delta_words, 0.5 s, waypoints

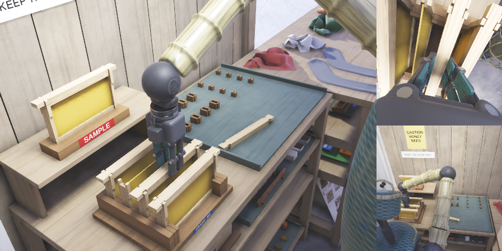R -78 596 741, 0 100 0, 80 0 -59, 26. Base. Camera 1614, -3 55 84, 100 5 0

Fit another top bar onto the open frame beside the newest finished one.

R down 6 tipaway 0 open 19 B500500500
